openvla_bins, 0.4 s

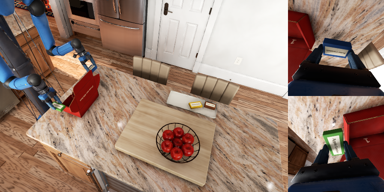R -605 63 1223, 32 74 59, 40 -67 62, 49. L -444 -240 1489, 35 74 57, 40 -67 62, 79. Base. Camera 1123, 4 -67 -75

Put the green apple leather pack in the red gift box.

179 102 175 132 118 132 128 128 128 128 128 128 128 209 128 128 128
